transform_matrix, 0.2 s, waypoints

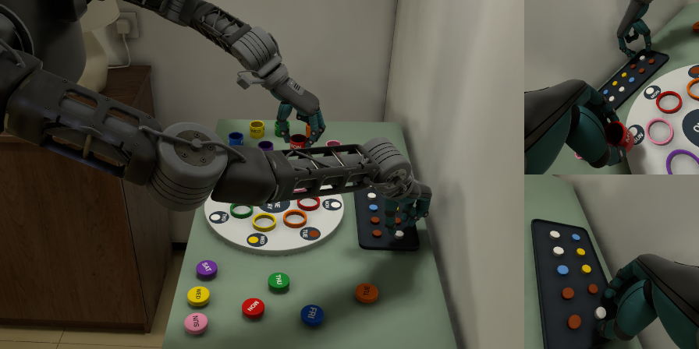R 698 -24 41, 0 0 -100, 71 71 0, 34, tips 15 22 125, 24 71 126, 6 71 125, -10 40 66. L 493 175 109, 1 0 -100, -97 23 -1, 31, tips 15 -22 124, 24 -69 125, 6 -67 125, -10 -42 57. Base. Camera 493 -952 799, -6 82 -57, 100 7 -1
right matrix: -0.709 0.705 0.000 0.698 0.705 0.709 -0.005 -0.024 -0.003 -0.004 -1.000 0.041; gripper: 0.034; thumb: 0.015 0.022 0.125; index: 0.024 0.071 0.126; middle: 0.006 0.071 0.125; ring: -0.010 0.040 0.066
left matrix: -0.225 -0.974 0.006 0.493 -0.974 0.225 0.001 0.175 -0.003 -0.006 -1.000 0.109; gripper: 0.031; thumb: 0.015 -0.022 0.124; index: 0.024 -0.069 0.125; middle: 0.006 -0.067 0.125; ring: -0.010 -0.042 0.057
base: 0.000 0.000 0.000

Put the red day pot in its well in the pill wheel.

right matrix: -0.709 0.705 0.000 0.698 0.705 0.709 -0.004 -0.024 -0.002 -0.003 -1.000 0.041; thumb: 0.015 0.023 0.125; index: 0.024 0.071 0.125; ring: -0.010 0.040 0.067
left matrix: -0.309 -0.951 0.006 0.502 -0.951 0.309 0.001 0.128 -0.003 -0.006 -1.000 0.091; gripper: 0.016; thumb: 0.016 -0.030 0.122; index: 0.024 -0.064 0.124; middle: 0.006 -0.064 0.124
